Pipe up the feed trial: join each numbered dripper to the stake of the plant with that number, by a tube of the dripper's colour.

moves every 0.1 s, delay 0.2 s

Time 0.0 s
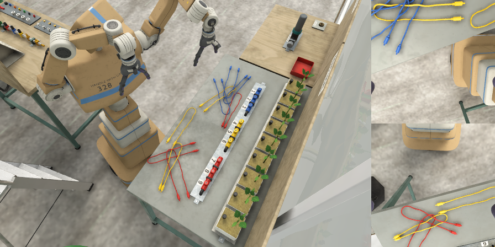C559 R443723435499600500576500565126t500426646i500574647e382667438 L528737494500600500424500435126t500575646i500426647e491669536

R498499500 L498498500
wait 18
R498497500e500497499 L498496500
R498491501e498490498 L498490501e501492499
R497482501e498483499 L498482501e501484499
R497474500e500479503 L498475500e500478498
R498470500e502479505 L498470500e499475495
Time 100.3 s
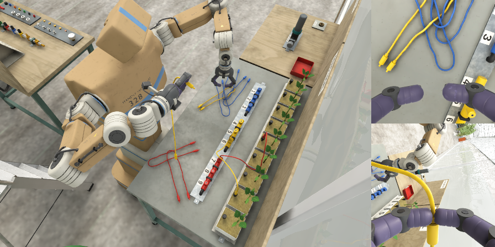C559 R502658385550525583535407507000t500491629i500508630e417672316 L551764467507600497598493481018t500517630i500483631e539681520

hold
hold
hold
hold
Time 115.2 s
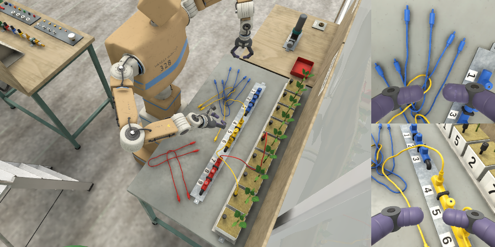C559 R545767417566560546562492422018t500482630i500517630e453710362 L582764520507600497598493482018t500517630i500483631e569681573

R501545499467485530500e584486576
R501546500475488524500e566504576
R500537500484493515500e541515558
R499525500492497507500e522515533
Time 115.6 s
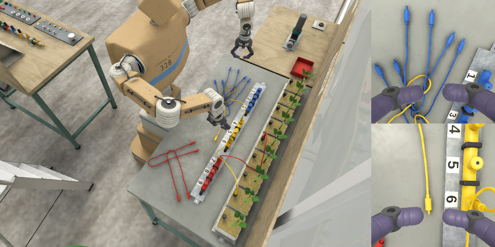C559 R544783414515598514587494451018t500482630i500517630e487697384 L582764520507600497598493482018t500517630i500483631e569680573

R498512499497499502500e508510514
R498503499
hold
hold
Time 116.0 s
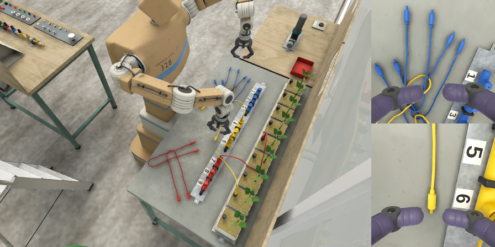C559 R544795414500600501590500457018t500482630i500517630e497701399 L582764520507600497598493482018t500517630i500483631e569680573

hold
hold
R498505500
R498513500
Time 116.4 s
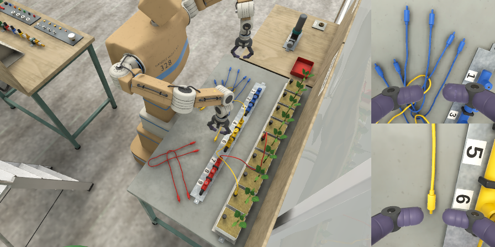C559 R544795414500600500590500457018t500482630i500517630e497702399 L582764521507600497598493482018t500517630i500483631e569681573

R498524501500501500500
R498530500
R497527500
R498518500
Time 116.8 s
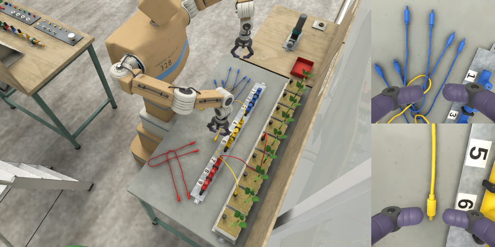C559 R544799414500600501590500457018t500482630i500517630e498706400 L582764520507600497598493482018t500517630i500483631e569681573

R498512500
R498507500
R498503500
hold
